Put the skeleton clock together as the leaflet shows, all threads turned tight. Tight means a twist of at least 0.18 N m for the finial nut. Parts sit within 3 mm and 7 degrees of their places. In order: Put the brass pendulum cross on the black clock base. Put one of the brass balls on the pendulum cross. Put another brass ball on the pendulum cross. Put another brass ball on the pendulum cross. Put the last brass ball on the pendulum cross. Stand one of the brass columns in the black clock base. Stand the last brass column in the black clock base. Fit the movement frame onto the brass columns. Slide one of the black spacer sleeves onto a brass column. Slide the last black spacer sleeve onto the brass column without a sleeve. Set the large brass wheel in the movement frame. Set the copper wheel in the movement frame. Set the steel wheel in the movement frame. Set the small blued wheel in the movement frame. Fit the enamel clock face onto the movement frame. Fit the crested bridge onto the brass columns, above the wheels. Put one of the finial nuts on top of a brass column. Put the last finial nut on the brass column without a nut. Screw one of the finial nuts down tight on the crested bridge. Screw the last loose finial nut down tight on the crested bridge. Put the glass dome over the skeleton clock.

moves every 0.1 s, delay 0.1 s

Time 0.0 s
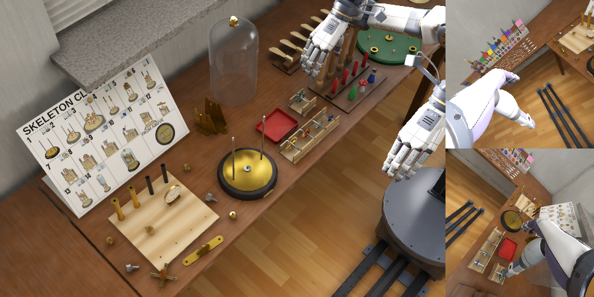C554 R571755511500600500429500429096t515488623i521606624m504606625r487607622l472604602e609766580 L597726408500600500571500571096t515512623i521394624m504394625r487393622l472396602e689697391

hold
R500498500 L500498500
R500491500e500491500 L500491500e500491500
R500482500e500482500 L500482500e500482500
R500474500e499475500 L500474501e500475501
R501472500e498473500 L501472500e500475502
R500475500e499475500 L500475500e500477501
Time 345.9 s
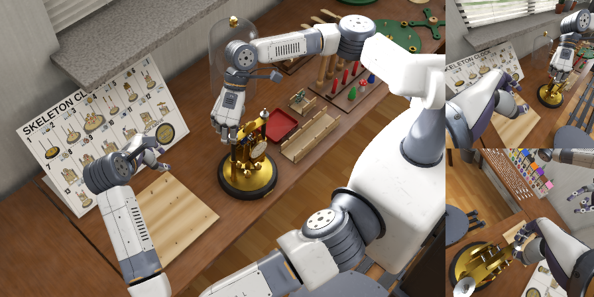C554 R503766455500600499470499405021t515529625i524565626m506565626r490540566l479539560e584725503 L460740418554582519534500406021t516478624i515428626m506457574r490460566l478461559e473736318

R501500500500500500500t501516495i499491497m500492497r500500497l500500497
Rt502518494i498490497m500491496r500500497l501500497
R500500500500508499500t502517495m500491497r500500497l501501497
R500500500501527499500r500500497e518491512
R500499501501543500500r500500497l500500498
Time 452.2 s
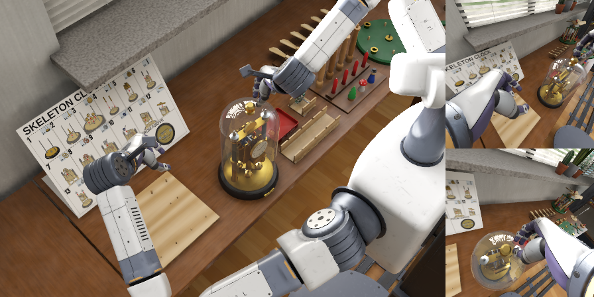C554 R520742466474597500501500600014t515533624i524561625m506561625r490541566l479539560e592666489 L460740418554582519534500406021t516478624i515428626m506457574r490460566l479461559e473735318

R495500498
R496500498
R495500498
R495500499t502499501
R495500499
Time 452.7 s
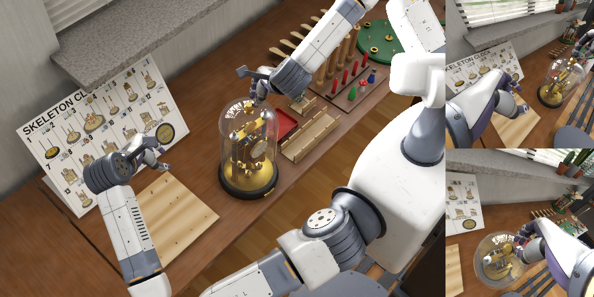C554 R518742465474597500501500600013t514533624i524561625m506561625r490541566l479539560e590666488 L460740418554582519534500406021t516478624i515428626m506457574r490460566l479461559e473735318

R495500499
R496500498t503498501
hold
Rt505497501
Rt505496501
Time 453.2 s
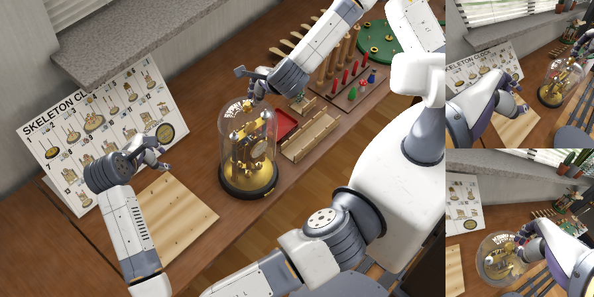C554 R517742465474597500501500600011t513535624i524561625m506561625r490541566l479539560e589667488 L460740418554582519534500406021t516478624i515428626m506457574r490460566l479461559e473735318

hold
R499500500t505495501
hold
hold
hold
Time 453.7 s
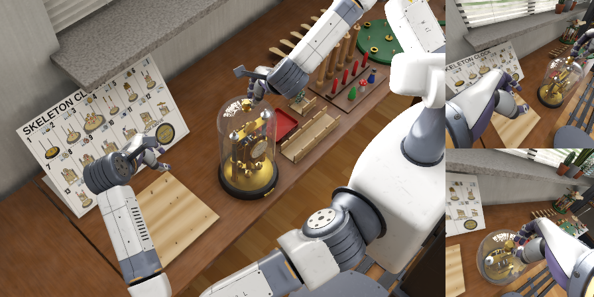C554 R516741465474597500501500600016t517530625i524561625m506561625r490541566l479539560e589667488 L460740418554582519534500406021t516478624i515428626m506457574r490460566l479461559e473735318

hold
Rt500501500
Rt499488499i500512500m500512500
Rt499486499
Rt498490499
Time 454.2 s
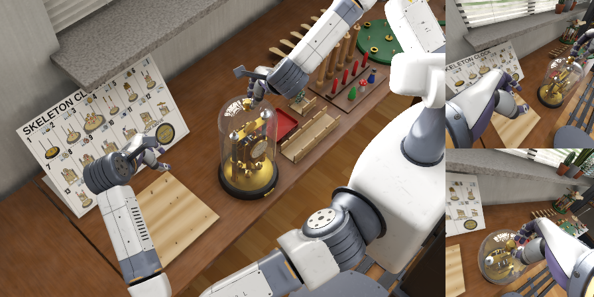C554 R516742465474597500501500600028t517524625i524567625m506567625r490541566l479539560e589667488 L460740418554582519534500406021t516478624i515428626m506457574r490460566l479461559e473735318

Rt498499500
hold
hold
R500499500
R500497500t500501500
R501493500
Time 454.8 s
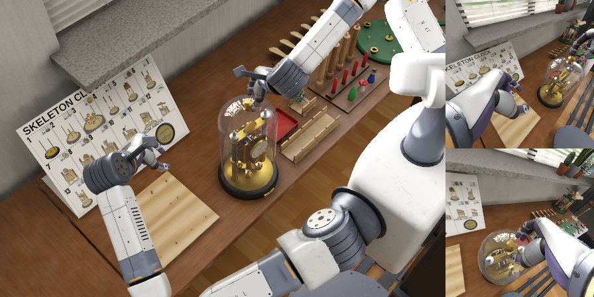C554 R516742465474597500501500600038t515520625i524573625m506573625r490541566l479539560e589667488 L460740418554582519534500406021t516478624i515428626m506457574r490460566l479461559e473735318

R501490500
R502485500t500489500i500511500m500511500
R504479501500499500500
R508479507500496500500
R514485515500490499500m500503500
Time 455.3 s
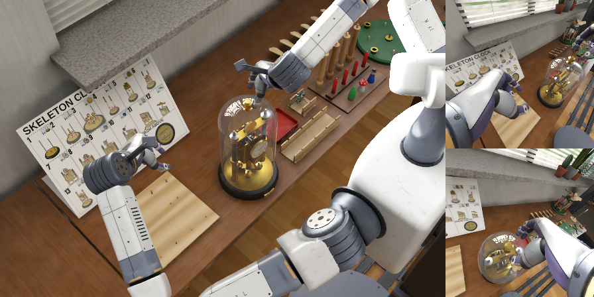C554 R517736465474597500501500600053t515513625i524581625m506581625r490541566l479539560e592664488 L460740418554582519534500406021t516478624i515428626m506457574r490460566l479461559e473735318

R520493524501485499500
R524500529501481499500t500499500e549508528
R525505532501480499500e553513528
R525506531501479499500
R524506531501479499500
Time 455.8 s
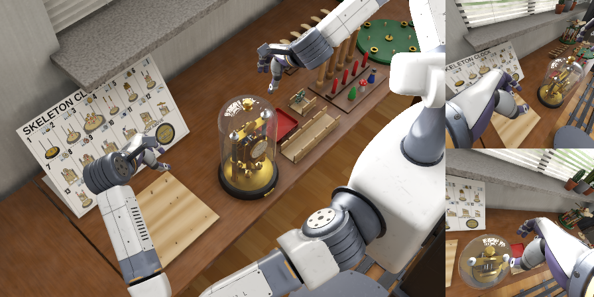C554 R527732476476597495476499597060t515509625i524584625m506584625r490541566l479539560e611666498 L460740418554582519534500406021t516478624i515428626m506457574r490460566l479461559e473735318

R524505531501480499500
R524506532501480498500
R524505532501480498500e555526510
R524505532501479499500
R524505531501479499500
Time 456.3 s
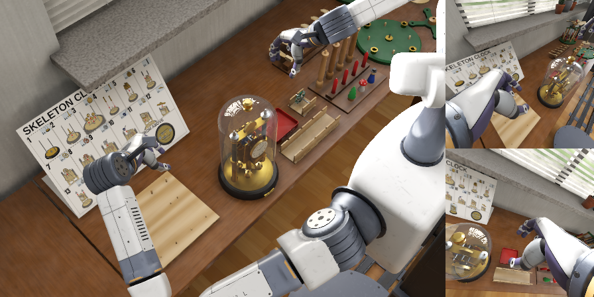C554 R539735491482598488444499583060t515509625i524584625m506584625r490541566l479539560e639679507 L460740418554582519534500406021t516478624i515428626m506457574r490460566l479461559e473735318

R524506531501479499500
R524506531502480499500
R524506531502480499500
R524505530501480499500
R522504527501481498500
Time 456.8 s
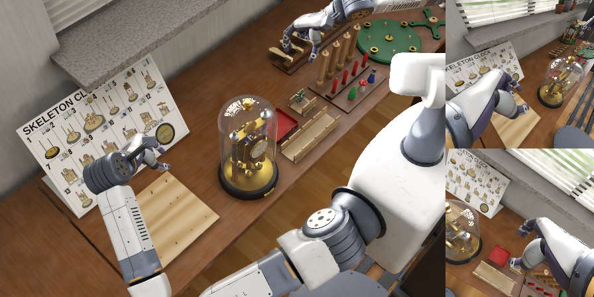C554 R551738505488598485419499559060t515509625i524584625m506584625r490541566l479539560e660694507 L460740418554582519534500406021t516478624i515428626m506457574r490460566l479461559e473735318

R518504524501483499500e514511496
R514503518501487499500e509507497
R509502513501491499500e506504498
R506502507501495499500e503502499
R503501504
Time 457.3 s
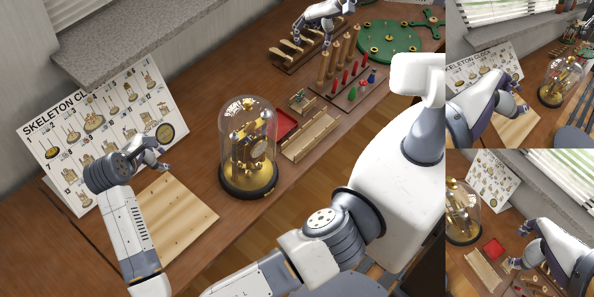C554 R560740516493598483407500537060t515509625i524584625m506584625r490541566l479539560e667700505 L460740418554582519534500406021t516478624i515428626m506457574r490460566l478461559e473735318

R502501502500499500500
R501500501500499500500
hold
hold
hold
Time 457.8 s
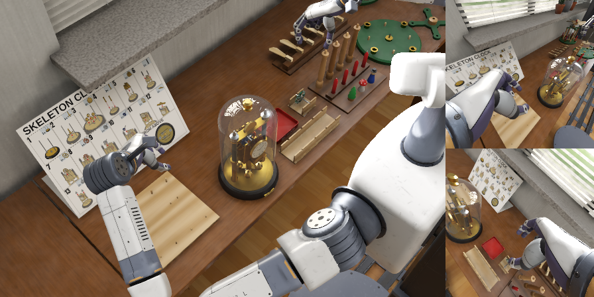C554 R561740517494598484406500534060t515509625i524584625m506584625r490541566l479539560e668700505 L460740418554582519534500406021t516478624i515428626m506457574r490460566l479461559e473735318

hold
L503512506501501499500t499495500i499506500
L506525513502503497500
L509538520503504495500t500495500i500507500
L510543523503505495500t500495500i500507500
L512547525504505495500t500496500i501507500
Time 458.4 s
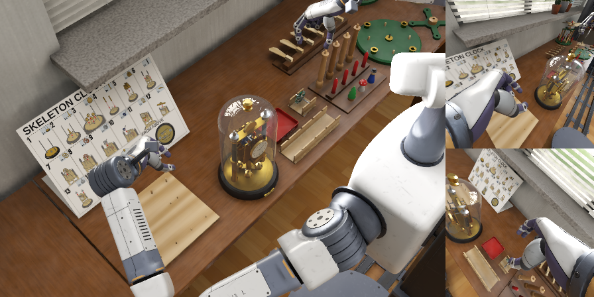C554 R561740517494598484406500535060t515509625i524584625m506584625r490541566l479539560e668700505 L463750423558579519530501405012t515473624i515434626m506457574r490460566l479461559e474739320

L513549527504505495500t500496500i501507500
L513550527504505494500t500496500i501507500
L512550527504506494500t500495500i501507500
L512550527504506494500t500495500i501507499
L513550527504505495500t500495500i501506499
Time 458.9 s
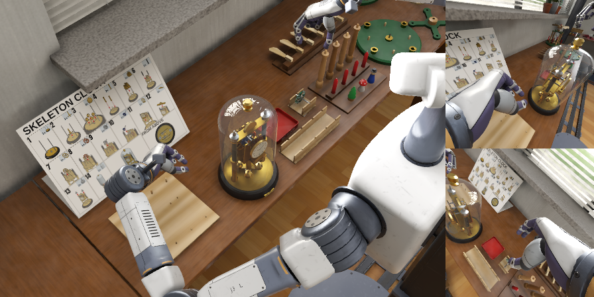C554 R561740517494598484406500535060t515509625i524584625m506584625r490541566l479539560e668700505 L469774436568571518521505402000t515466625i516445626m506457574r490460566l479461559e476754330

L513549526504505495500t500495500
L513549526504505495500t500495500e511525531
L512550527504505494500t500495500e512523536
L511549527504505495500t500496499i500503499e513521539
L512549527504505495500t501492497i501508497m500500498r500500499l500500499e515519542
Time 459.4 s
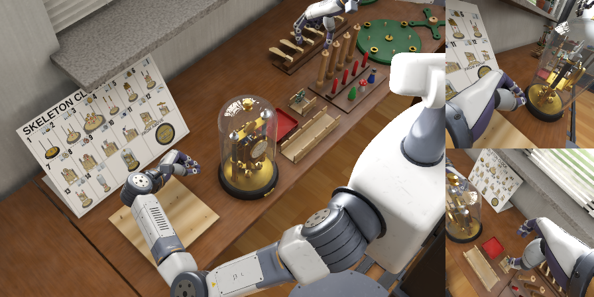C554 R561740517494599484406500535060t515509625i524584625m506584625r490541566l479539560e668700505 L476798449576563516513510401000t515461625i517448626m506457574r490460566l479461559e481768346

L513546525504505495500t500495498i500506498m500500497r500500497l501500497e514515542
L519536520503504496500i501505498m500500497
R500500500 L523524514m500500497r500500497l501500497
L522513508m500500497r500499498l500499498
L517507504i501504499
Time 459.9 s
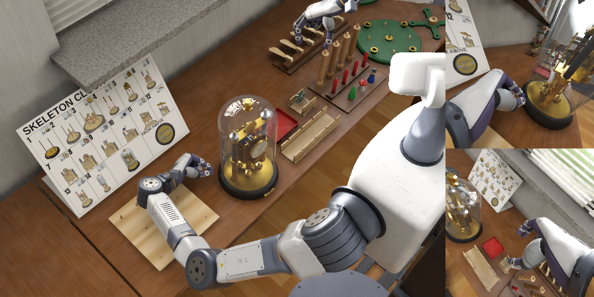C554 R560740517494598484406500535060t515509625i524584625m506584625r490541566l479539560e668700505 L485816459581557514507514401000t515460624i517449625m506456570r490460562l479461556e489775362

L510503502500500500500t501496499r500499499
L505501501
Lt500496498
L501500500t500496498
hold
hold
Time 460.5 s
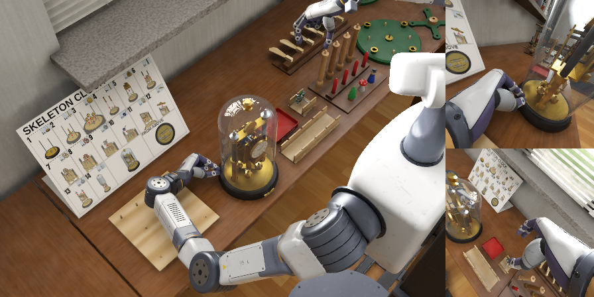C554 R560740517494598484406500535060t515509625i524584625m506584625r490541566l479539560e668700505 L489817459581557514507514401000t515461624i517449625m506457569r490459561l479460555e490777361

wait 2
L501500500
L502500500i500503499
L503500500t500496499
L503500501
hold
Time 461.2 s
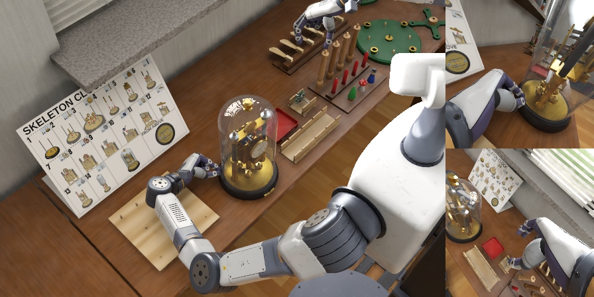C554 R560740517494598484406500535060t515509625i524584625m506584625r490541566l479539560e668700505 L490817459581557514507514401000t515461624i517449625m506457569r490459561l479460555e491777361

L502500500i501503499
L502500500
L502500500
L502500501
hold
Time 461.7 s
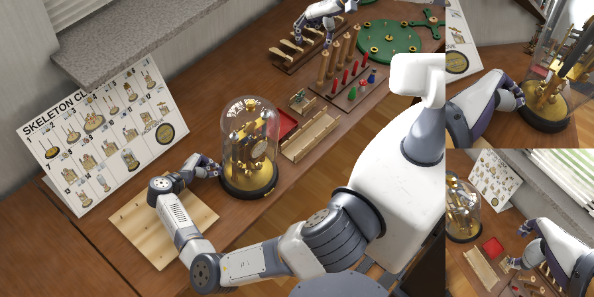C554 R560740517494598484406500535060t515509625i524584625m506584625r490541566l479539560e668700505 L490817460581557514507514401000t515461624i517449625m506457569r490459561l479460555e491778361

L503500501
Lt500497499
L504500500
hold
L501500500
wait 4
Li500502499
L500500500
L494498499
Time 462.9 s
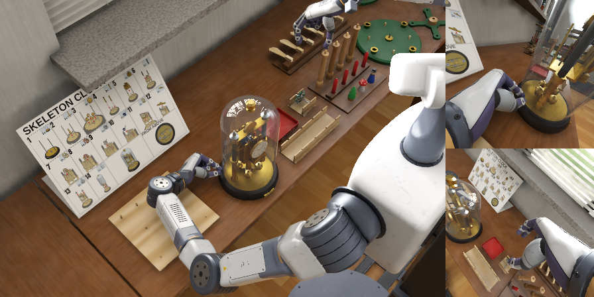C554 R560740517494598484406500535060t515509625i524584625m506584625r490541566l479539560e668700505 L490817460581557514507514401000t515461624i517449625m506457569r490459561l479460555e491778361

L485496497
L474491493500500501500t500503500i500496501
L469486489499501502500t500518501i498480503m500500503r500500502l500501502
L473475480498502506500t500530500i498473501m500500505r500502503l500501504
L482465472497504509500t500527500i498472499m500500505r500502503
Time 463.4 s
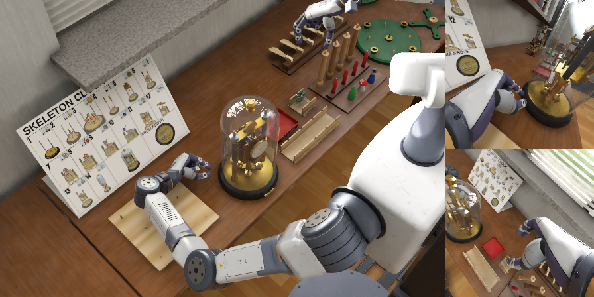C554 R560740517494598484406500535060t515509625i524584625m506584625r490541566l479539560e668700505 L480813457580559513506513401009t514471625i516437628m506457570r490459562l479460556e488775362

L489458466496505512500t500516499m500500502r500500502
L492456465495505512500m500500501
L492457465495505512500t500501500r500499501e482473465
L491458467495505511500r500500501
L492463470495504510500r500500501
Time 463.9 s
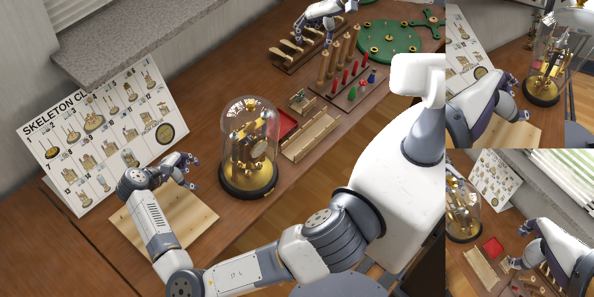C554 R560740517494598484406500535060t515509625i524584625m506584625r490541566l479539560e668700505 L474793440567574502496507400041t514492624i515415626m506457574r490460565l478461559e479765346

L494469475496503508500i500501500
L496477481497503506500t500499500
L497484487498503504500
L498490493
L499495497500501501500
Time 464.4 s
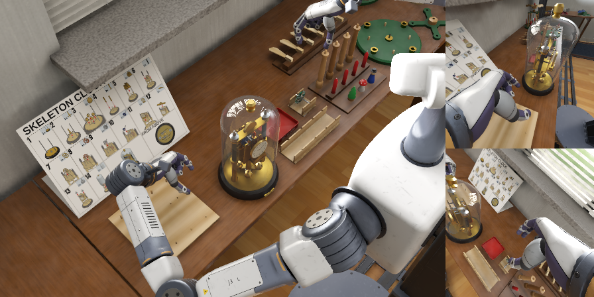C554 R561740517494598484406500535060t515509625i524584625m506584625r490541566l479539560e668700505 L471781429558582495491500400040t514491624i515415626m506457574r490460566l478461559e475755336

hold
L500499499
hold
hold
hold
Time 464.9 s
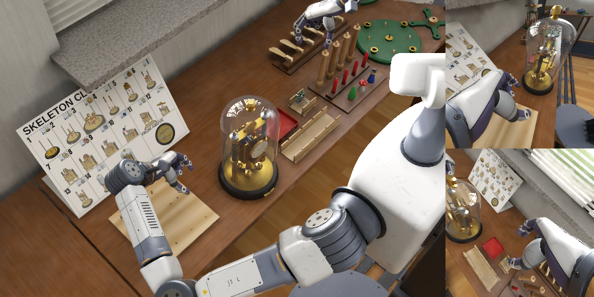C554 R560740517494598484406500535060t515509625i524584625m506584625r490541566l479539560e668700505 L471780429557582495490501400040t514491624i515415626m506457574r490460566l478461559e475754336

hold
hold
hold
hold
hold
